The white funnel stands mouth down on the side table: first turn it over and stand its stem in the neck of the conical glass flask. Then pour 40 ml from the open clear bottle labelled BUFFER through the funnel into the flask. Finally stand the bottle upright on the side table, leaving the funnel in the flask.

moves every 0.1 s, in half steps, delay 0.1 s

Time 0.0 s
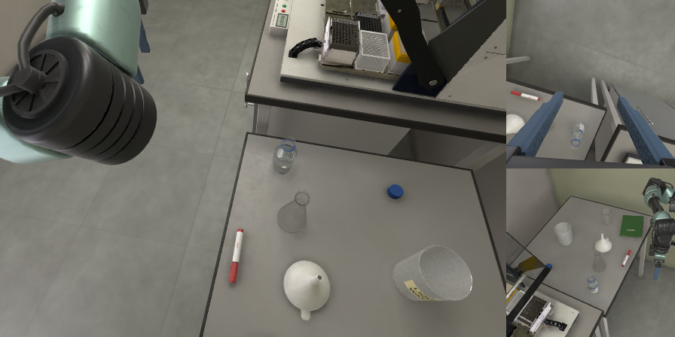C560 R450594355500600500494500600080e468545283

hold
R502502499501502502500
R506504494505504504500
R513510490510506508500
R518514484515510512500
R526520477521516518500
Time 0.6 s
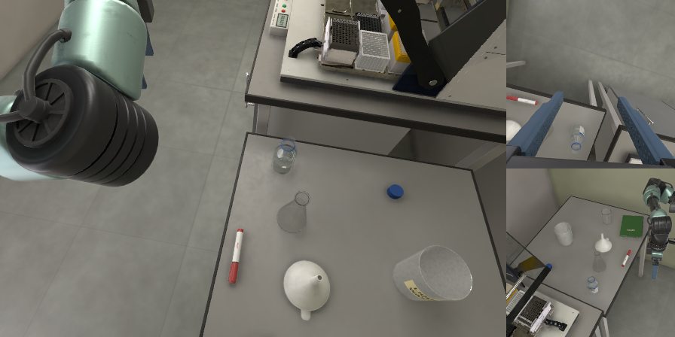C560 R452595354497600504497496600080e468548279

R532524473528520523496
R540526466532524525500
R545528463532528525500
R548530460534530524500
R551530457535530523497
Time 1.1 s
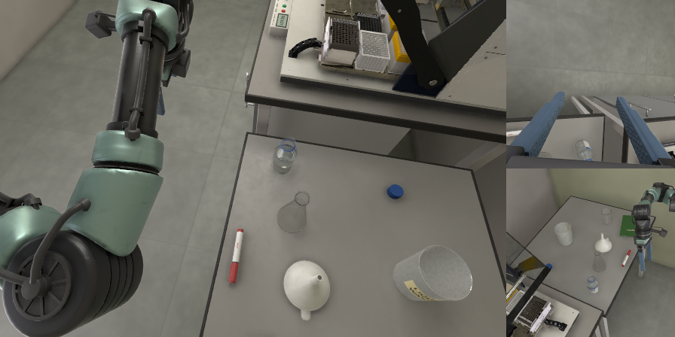C560 R463602344479591536525469592076e463569255

R551530454534532521500
R553530453533532519500e427584444
R556528451535534518500e423578456
R557530448534536517497
R558532442534536517500
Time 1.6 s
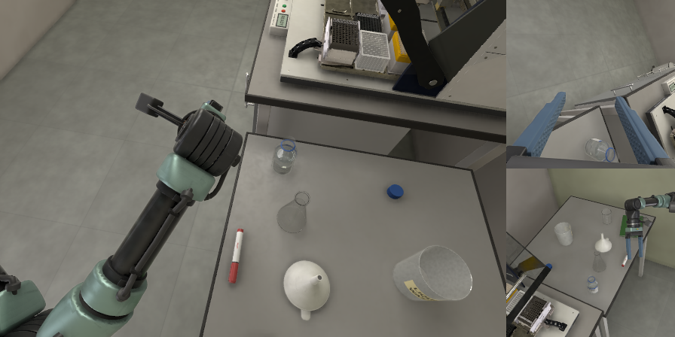C560 R478610331480567571558449564070e444595237

R559532440533536515500
R560534437532538513500
R558536434530540514500
R556538432530542514500
R556540427532542513496e443550519
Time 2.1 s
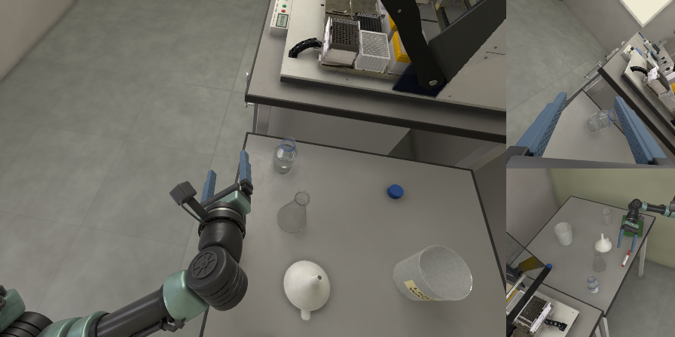C560 R494620313504539592582446520070e424615237

R555542426529542513500
R553546422529542513497
R550548422529544513500
R546550419527544514500
R544552419526544515500e472528531
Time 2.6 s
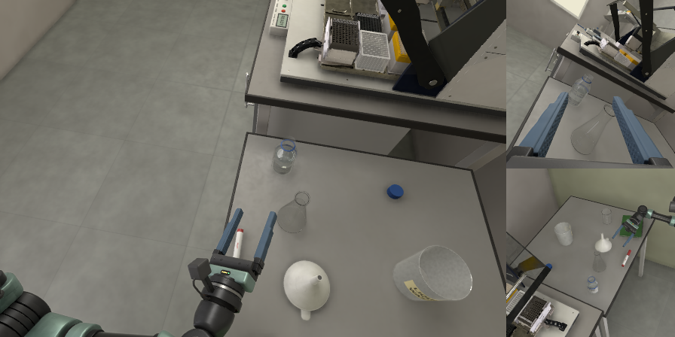C560 R507631294535516592586456474065e410628245

R541556418526546515497e475524532
R537558420526544515500e481524533
R535560419526544515500e486524535
R534560427523542514500e492520533
R536556437520538513500e500514526
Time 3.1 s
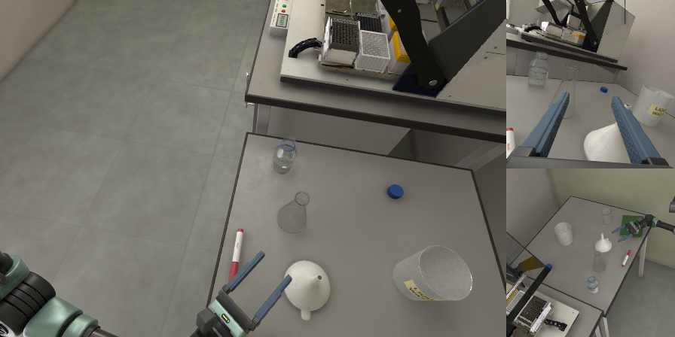C560 R518647271570502571570480432062e405635254

R537548453519532512500e509508518
R539538468515526509497
R537526484510518508497
R533516496506512506500
R527508502
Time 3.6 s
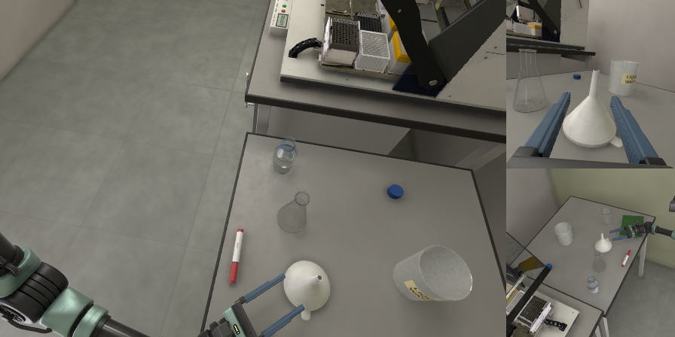C560 R529659260587500549549499413059e408637258

R519502507
R512500504
hold
hold
R501500502
R509502506
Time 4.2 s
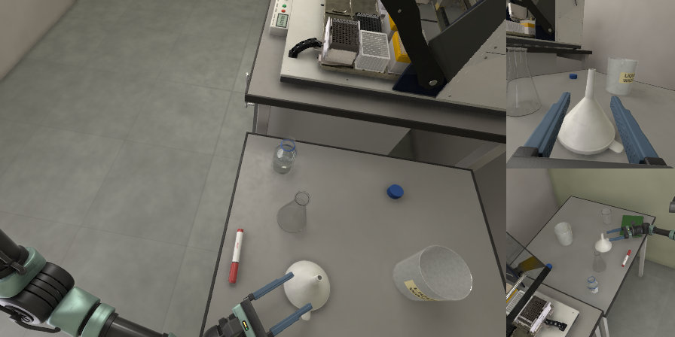C560 R533660260588500547547500412059e411636258

R516504511500500500490
R527504516
R536502520500500500476
R535502518
R529502517500502500495
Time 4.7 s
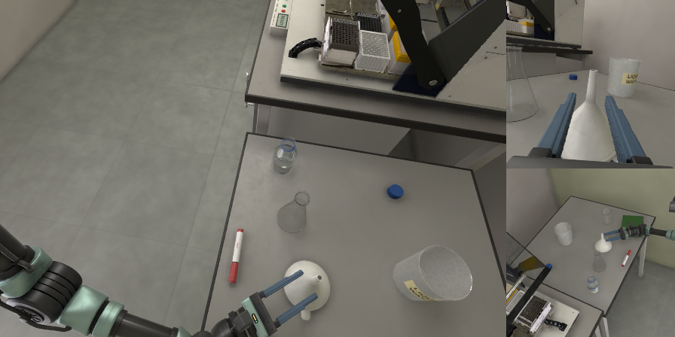C560 R539661264588500548548500412035e416635258

R521500511
R514500508
R507500503
hold
hold
